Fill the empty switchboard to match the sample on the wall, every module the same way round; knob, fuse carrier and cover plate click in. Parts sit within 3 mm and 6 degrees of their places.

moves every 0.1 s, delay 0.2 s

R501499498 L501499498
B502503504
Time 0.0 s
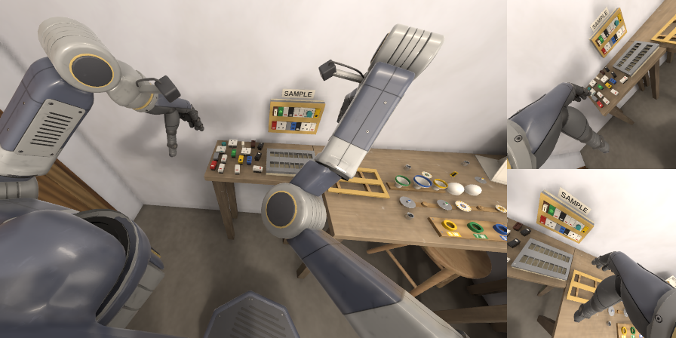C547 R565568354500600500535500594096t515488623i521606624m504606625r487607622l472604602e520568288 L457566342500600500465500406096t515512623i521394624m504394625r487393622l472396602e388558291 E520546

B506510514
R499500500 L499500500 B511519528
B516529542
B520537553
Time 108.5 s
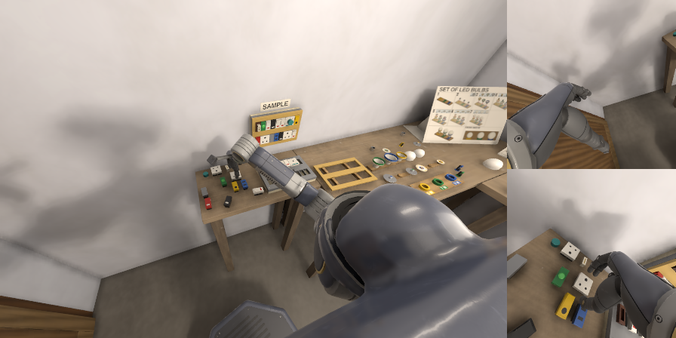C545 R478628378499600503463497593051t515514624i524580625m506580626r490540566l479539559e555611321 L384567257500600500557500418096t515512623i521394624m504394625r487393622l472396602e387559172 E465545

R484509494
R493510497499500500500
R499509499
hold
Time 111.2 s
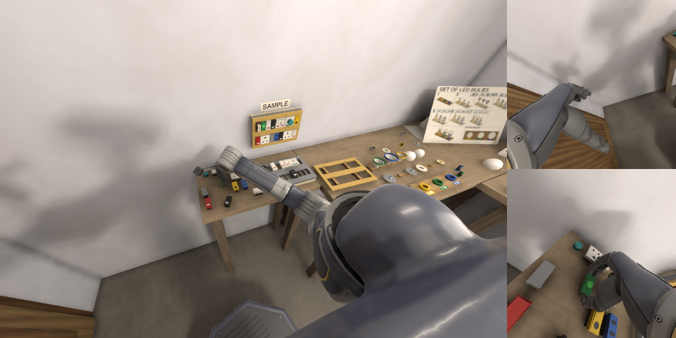C545 R468639374500600500461500592041t515518624i524574625m506574625r490540566l479539559e548613322 L384567257500600500557500418096t515512623i521394624m504394625r487393622l472396602e387559172 E465545

Rt501516497i499490499m499490498r500500497l501500497
hold
Rr500500497
R501498499t501517497r500500497l500500498
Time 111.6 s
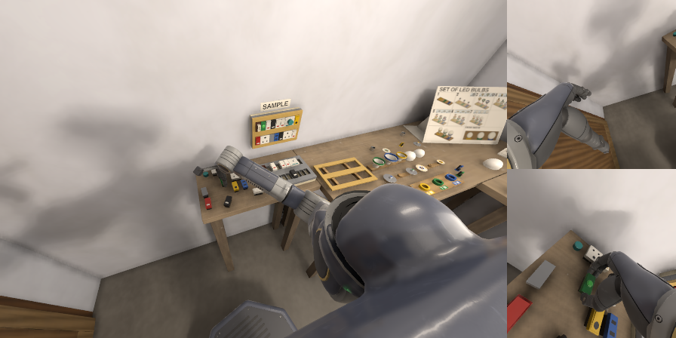C545 R468639374500600500461500592039t515520624i523574626m506573625r490540562l479539555e548613322 L384567257500600500557500418096t515512623i521394624m504394625r487393622l472396602e387559172 E465545

R501490499
R501480500
R503474500m500492498r500501498l500501499
R507472502e503488510
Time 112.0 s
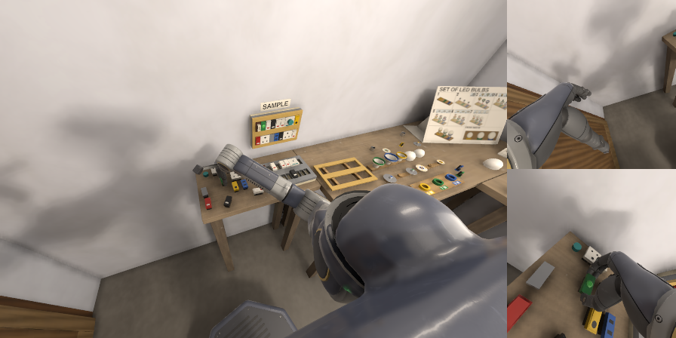C545 R468636374500600500461500592039t515519624i523573626m506573625r490539559l479539553e548612322 L384567257500600500557500418096t515512623i521394624m504394625r487393622l472396602e387559172 E465545

R520477505500501502500e513493504
R535484510500501503500i500492498r499501499l500501499e523501494
R546490513501501504500e528506486
R550494515501502504500e529508482
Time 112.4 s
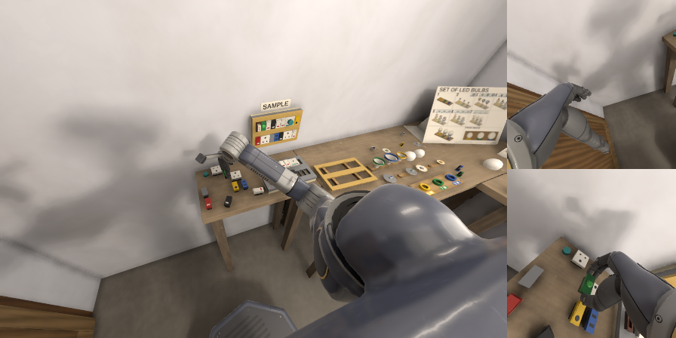C545 R474625376498600500462499592039t515519624i523573626m506573625r491540557l479540552e550609325 L384567257500600500557500418096t515512623i521394624m504394625r487393622l472396602e387559172 E465545

R552497515500502504500t500517496r500502499l500501499e527508480
R552498515500502504500e525506480
R550498514501502504500e522505481
R548497514501502504500
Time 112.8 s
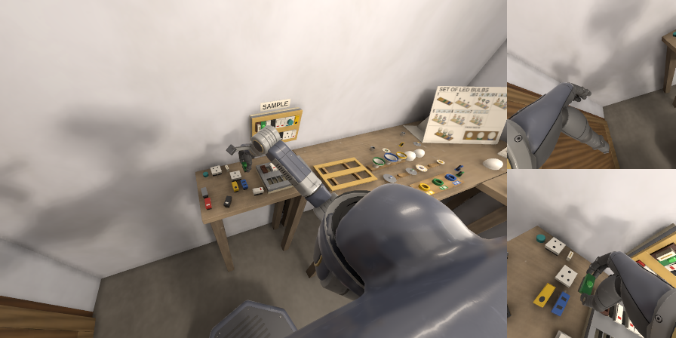C545 R496623383492600501464496593039t515519624i524573625m506573625r490542556l478541551e562612318 L384567257500600500557500418096t515512623i521394624m504394625r487393622l472396602e386559171 E465545

R543499512500501503500
R535503510500501502500
R522509506501501501500
R511515503
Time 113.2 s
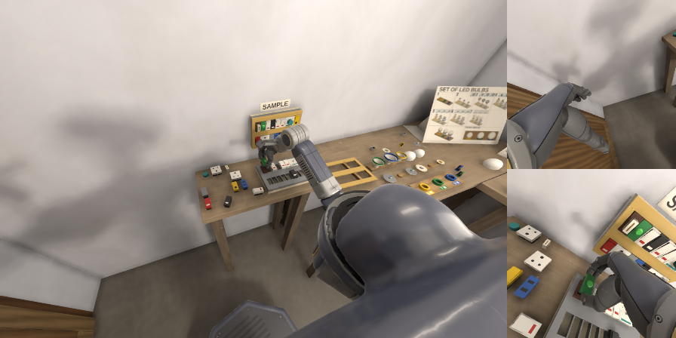C545 R516623389487599502467493594039t514519624i524573625m506573625r490543556l478542551e570614310 L384567257500600500557500418096t515512623i521394624m504394625r487393622l472396602e386559172 E465545

R504515500500500500500t502517497
R501510499
R500505499
hold
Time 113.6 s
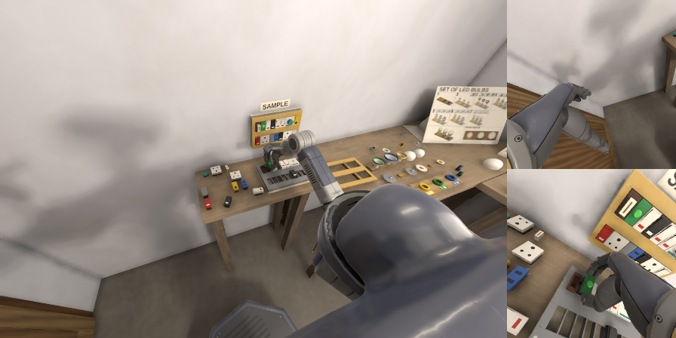C545 R520629390486599503467493594039t514519624i524573625m506573625r490543556l478542551e571617306 L384567257500600500557500418096t515512623i521394624m504394625r487393622l472396602e386559172 E465545

hold
hold
R500501500
R499503501
R498503500
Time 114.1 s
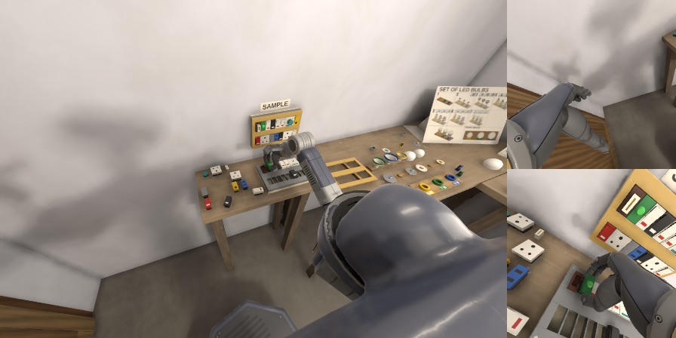C545 R520630390486599503467493594039t515519624i524573625m506573625r490543556l478542551e571617305 L384567257500600500557500418096t515512623i521394624m504394625r487393622l472396602e386559172 E465545

R500502500
R502501500
R504500499
R503500498
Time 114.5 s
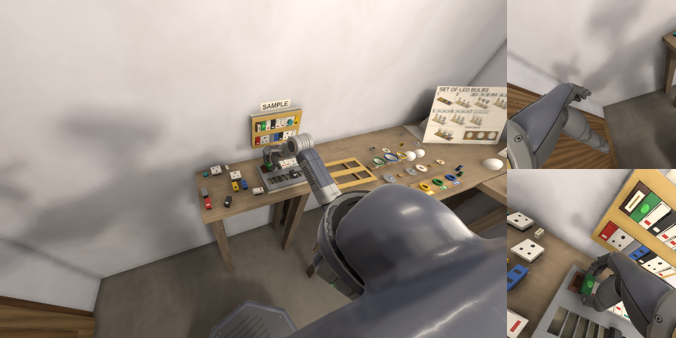C545 R519631391486599503467493594039t515519624i524573625m506573625r490543556l478542551e570618305 L384567257500600500557500418096t515512623i521394624m504394625r487393622l472396602e386559172 E465545

R502500497500500499500
R499501498499500495500e503495505
R497502499498500492500
R496503499498500491500
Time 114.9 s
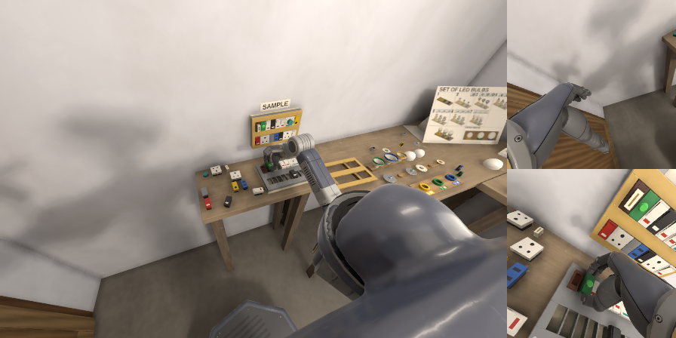C545 R520631391487599503467493594039t515520624i524574625m506574625r490543556l478542551e570618304 L384567257500600500557500418096t515512623i521394624m504394625r487393622l472396602e386559172 E465545

R496503499498500491500
hold
R500500499
hold
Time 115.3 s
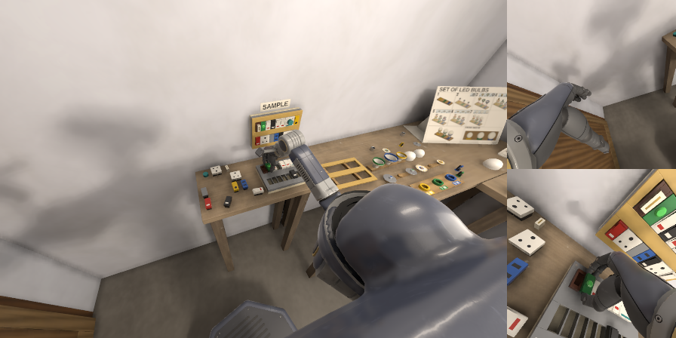C545 R519633391500600500467500594039t515520624i524574625m506574625r490543556l478542551e570615309 L384567257500600500557500418096t515512623i521394624m504394625r487393622l472396602e386559171 E465545

hold
R500503499t501508499i499495500m500495499
R500506499t500501500i500499500m500499500
R501505499t500499500i500502500m500502500
Rt500498500i500503500m500503500
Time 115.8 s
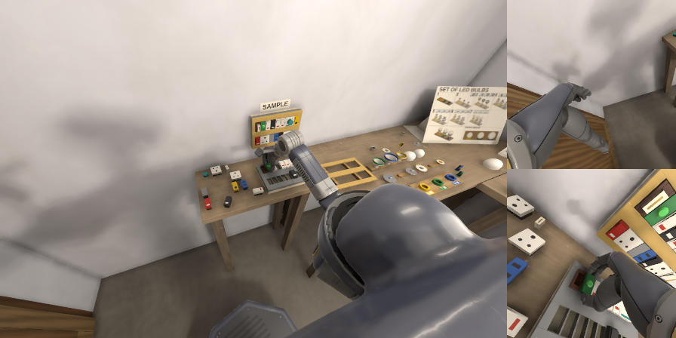C545 R519633391500600500467500594039t515520624i524574625m506574625r490543556l478542551e570615309 L384567257500600500557500418096t515512623i521394624m504394625r487393622l472396602e386559171 E465545

Rt500497500i500504500m500504500
R500500499t500495500i500505500m500505500r500499502l500499501
R500494499i500505500m500505500r500497503l501497503
R500488500t500498500i500505500m500505500r500498506l501498505
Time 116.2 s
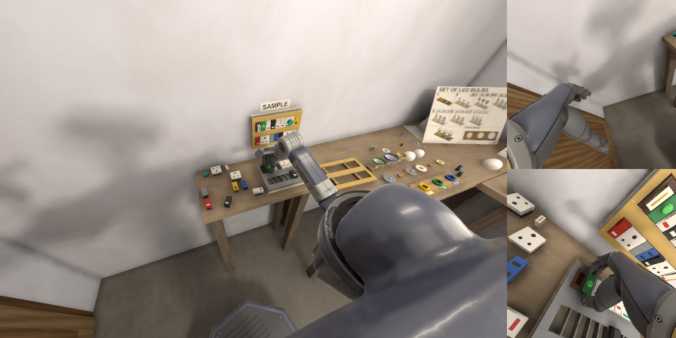C545 R519635391500600500467500594044t515517624i524576626m506576625r490543556l478542551e570615309 L384567257500600500557500418096t515512623i521394624m504394625r487393622l472396602e386559172 E465545

R501483500i500501500m500501500r500499504
R501483499i500499500r500500503l500500503
R500489499r500500502l500501503
Rm500499500r500500502
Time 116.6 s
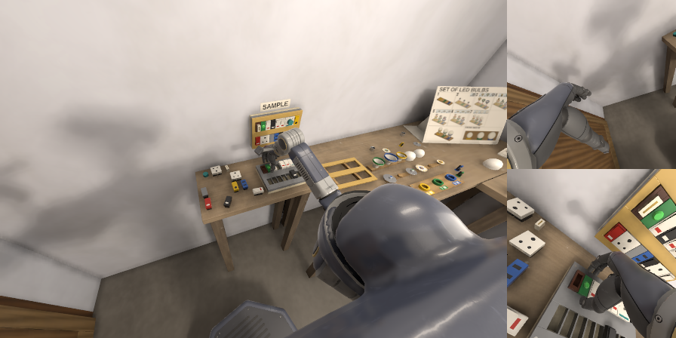C545 R519631391500600500467500594053t514513624i524581625m506581625r490540560l479539554e570613311 L384567257500600500557500418096t515512623i521394624m504394625r487393622l472396602e386559172 E465545

Rr500500502l500500502
Rr500500502
Rr500500502
Rr500500502l501500501
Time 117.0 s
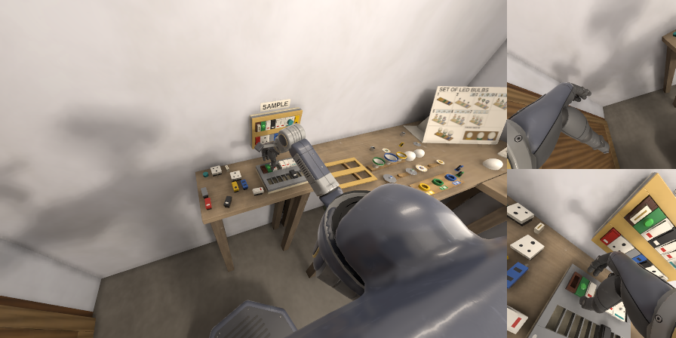C545 R519628391500600500467500594052t514514624i524580626m506580625r490540564l478540558e571612312 L384567257500600500557500418096t515512623i521394624m504394625r487393622l472396602e386559172 E465545

R499499495t501508500i500491500m500492500
R496499488500501501500t501502500i500499500m500499500
R493500478500501502500t501508499i499496499m500496499r500500499l500500499e501508490
R489500469499502503500t500504500i500494500m500495500r500500501l500499500
R487500464498502504500i500495500m500495500
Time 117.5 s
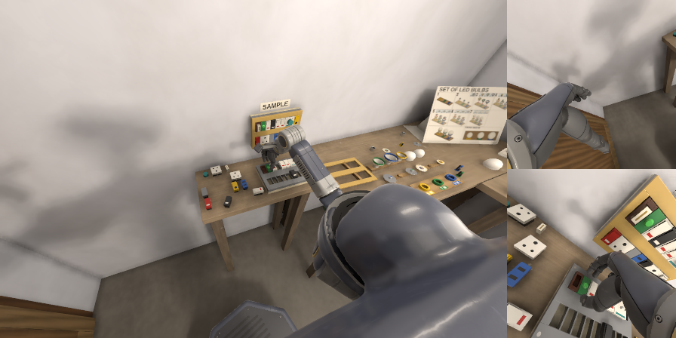C545 R518627388500600500467500595043t515518624i524575626m506576625r490540566l479540559e570613311 L384567257500600500557500418096t515512623i521394624m504394625r487393622l472396602e386559171 E465545

R485500461498502505500t500503500i500496500m500496500r500500501l500500501
R485500463499503505500t500501500m500499500
R487501467499502504500t500506499i500496499m500497499r500500499l500500499
R490505474498501503500t500502500i500498500m500498500l501500500
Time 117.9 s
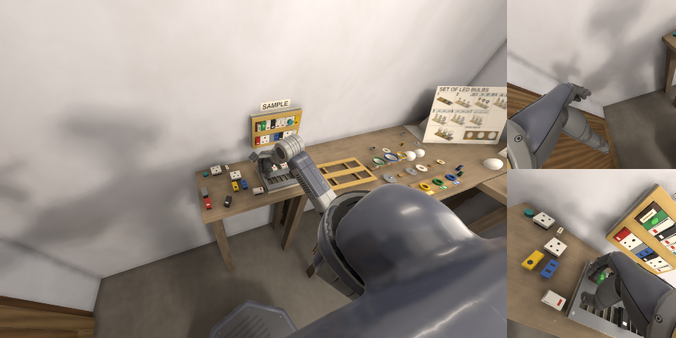C545 R512627373493600498470500595035t515522624i524571625m506572625r490540566l479539559e569620303 L384567257500600500557500418096t515512623i521394624m504394625r487393622l472396602e386559172 E465545

R494508482499501502500t500504500e495508484
R497510489t500509498i499496499m500495499r500500498l500501498
R499509496t500501500i500499500m500499500r499500500l500500501
R500507499t500497501i500501501r500500501l500500501
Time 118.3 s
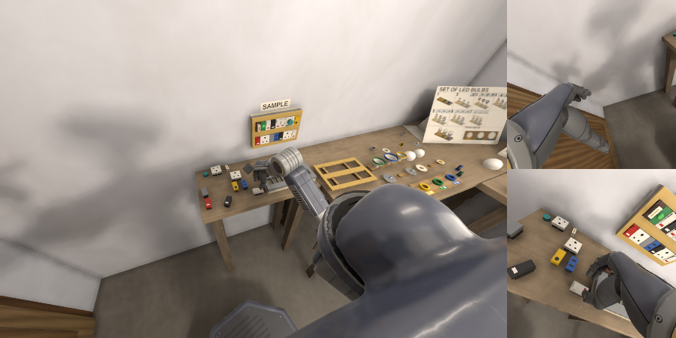C545 R507630362488599497473500596029t515525624i524568625m506569625r490540566l479539559e565626294 L384567258500600500557500418096t515512623i521394624m504394625r487393622l472396602e386559172 E465545

Ri501503501
hold
hold
R501504500
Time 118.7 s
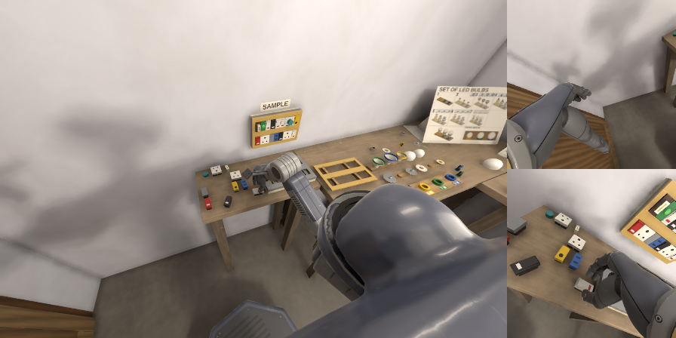C545 R506633361488599497473500596028t515526624i523568626m506568625r490540566l479539560e564627291 L384567258500600500557500418096t515512623i521394624m504394625r487393622l472396602e386559172 E465545

R501509501500501500500
R500511500
R500512499
R501509500
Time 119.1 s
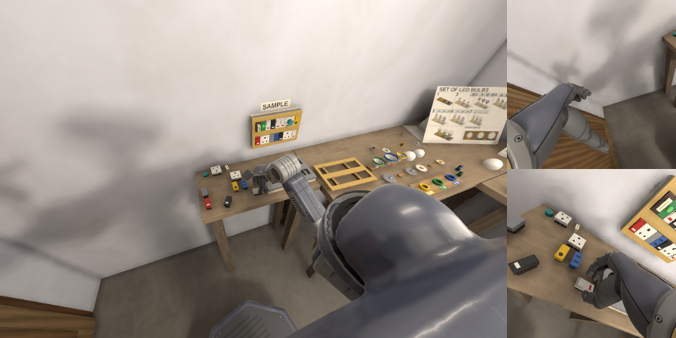C545 R507635361489599497474500596029t515525625i524569625m506568625r490540566l479539560e563628289 L384567258500600500557500418096t515512623i521394624m504394625r487393622l472396602e386559172 E465545

R501505500
R501502499
R501501499
hold
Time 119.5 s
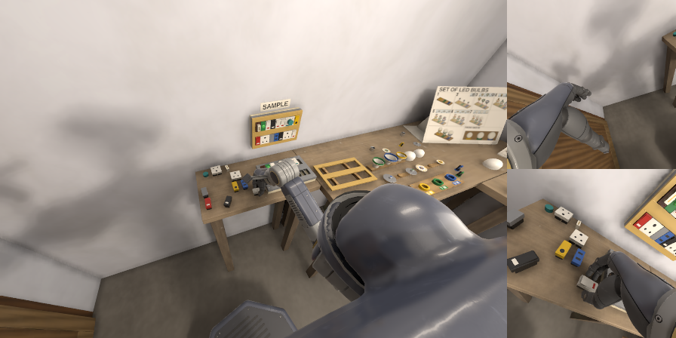C545 R506639361489599497474500597029t515525625i524569625m506568625r490540566l479539560e561630286 L384567258500600500557500418096t515512623i521394624m504394625r487393622l472396602e386559172 E465545

hold
Rt500507500i500495500m500496501
hold
Rt500507500i500495500m500495500
Rt500506500i500495500m500494500
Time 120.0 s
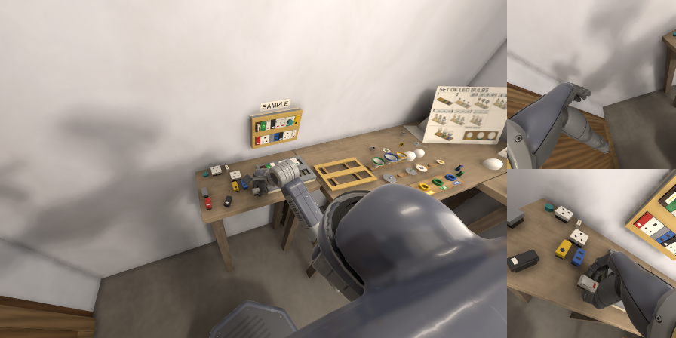C545 R506639361489599497474500597028t515526625i524568625m506568625r490540566l479539560e561630285 L384567258500600500557500418096t515512623i521394624m504394625r487393622l472396602e386559172 E465545

Rt500504499i499498500m500498499
Rt500511497i499495499m500495498r500500498l500500498
Rt501517494i498493497m500493496r500500497
Rt502519493i499492497m500492496l501500497
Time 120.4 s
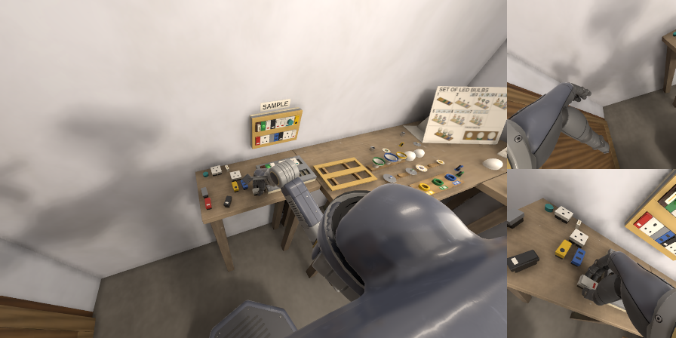C545 R506639361489599497474500597019t515530625i524564626m506564626r490540566l479539560e561630286 L384567258500600500557500418096t515512623i521394624m504394625r487393622l472396602e386559172 E465545

Rt502519494i499490497m500490497r500500497
Rm499490497r500500497l501501497
Rr500500497
Rm499490496r500500497l500500498
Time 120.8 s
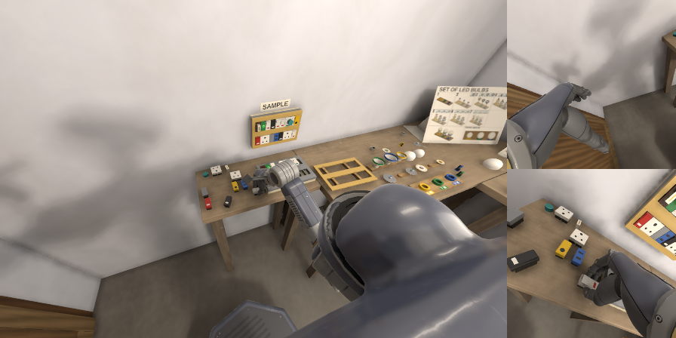C545 R506639361489599497474500597017t515532624i524564625m507564625r490540563l479539557e561630285 L384567258500600500557500418096t515512623i521394624m504394625r487393622l472396602e386559172 E465545

Rr500500497l500500498
R501494500
R500485500r500501497l500501498
R501478499
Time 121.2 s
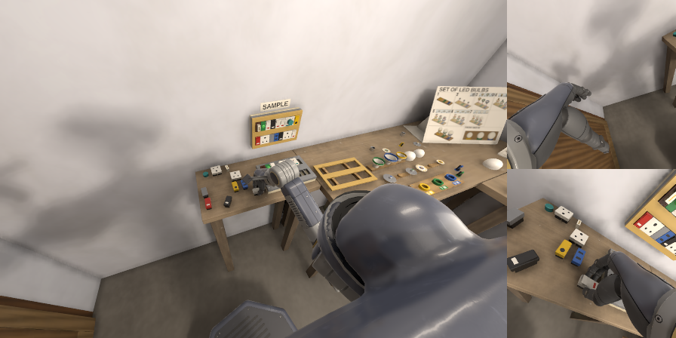C545 R506639361489599497474500597017t515531625i524563626m506563626r491540559l479540554e561630285 L384567258500600500557500418096t515512623i521394624m504394625r487393622l472396602e386559172 E465545

R502474500e511488523
R508475503499506501500r499501499l500501499e511488523
R519480507498514501500
R527487511498520501500
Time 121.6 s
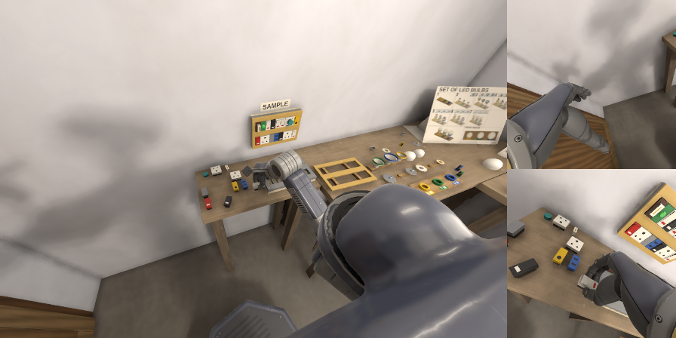C545 R507629361488599497475500597017t515531625i524563626m506563626r491541557l479541552e564626293 L384567258500600500557500418096t515512623i521394624m504394625r487393622l472396602e386559172 E465545

R532493514498524501500r500502499
R535497514498525501500
R536498514498526501500
R535498515498526501500e504494507
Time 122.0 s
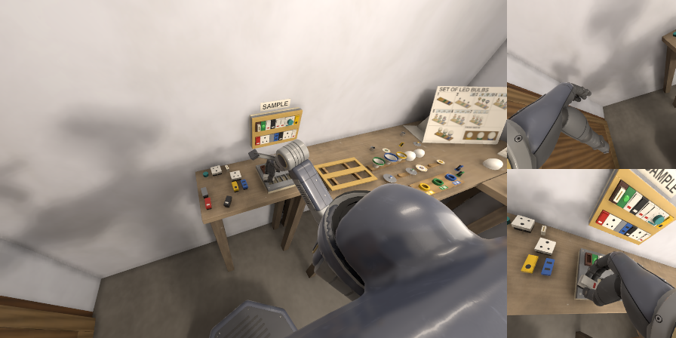C545 R519624367486599498507503600017t515531625i524563626m506563626r490542556l478542551e566623298 L384567257500600500557500418096t515512623i521394624m504394625r487393622l472396602e386559172 E465545

R535498515498526502500e505493508
R536499514499526502500e504494508
R535499514499526501500
R534498514499526502500
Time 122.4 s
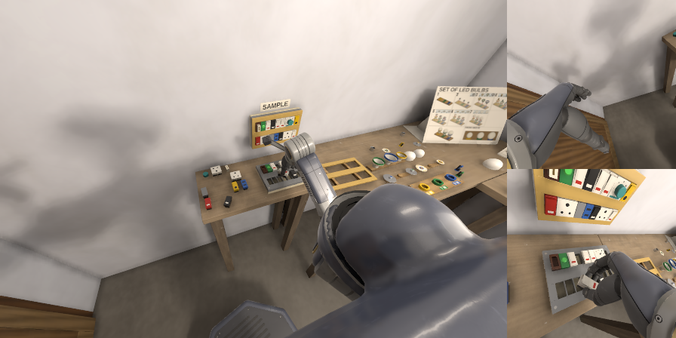C545 R533624373483599501541506591017t515531625i524563626m506563626r490543556l478542551e567622300 L384567257500600500557500418096t515512623i521394624m504394625r487393622l472396602e386559172 E465545

R534497514499526502500
R534498514499525502500
R533498513500524502500
R529500512501522502500e503491509
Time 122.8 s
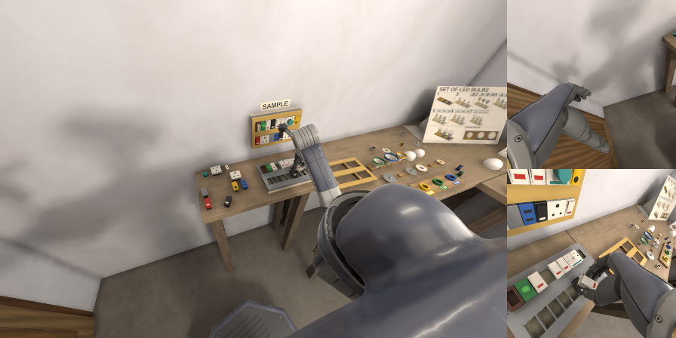C545 R550623380481598507577510563017t515531625i524563626m506563626r490543556l478542551e568619305 L384567257500600500557500418096t515512623i521394624m504394625r487393622l472396602e386559172 E465545

R525502510500519501500
R518507506500514501500
R509513503500507500500
R503515501500502500500
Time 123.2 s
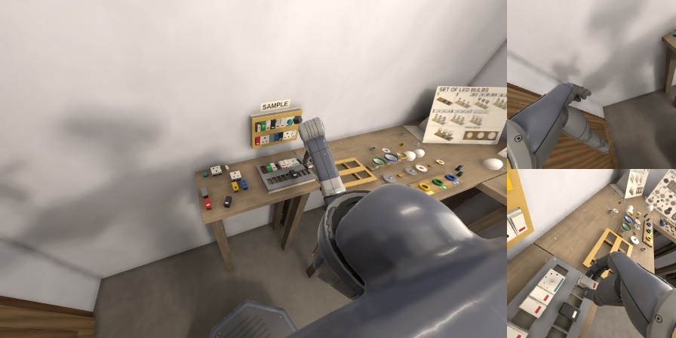C545 R562624386481597513592513536017t515531625i524563626m506563626r490543556l478542551e569615309 L384567257500600500557500418096t515512623i521394624m504394625r487393622l472396602e386559172 E465545

R501512499501501500500
R501507499
hold
hold
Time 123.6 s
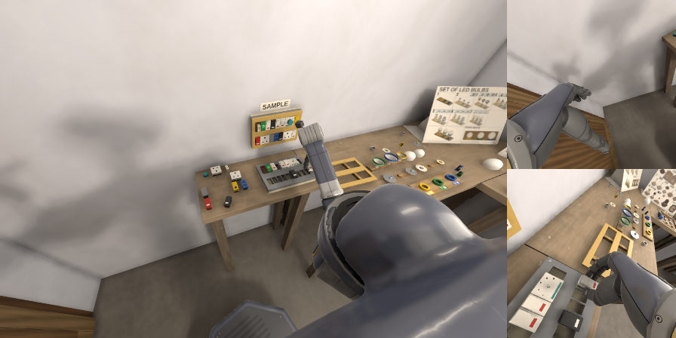C545 R563629386482597514594513532017t515531625i524563626m506563626r490543556l478542551e568617307 L384567257500600500557500418096t515512623i521394624m504394625r487393622l472396602e386559172 E465545

hold
R499501499
R498503499500501500500
R499504500
R500503499
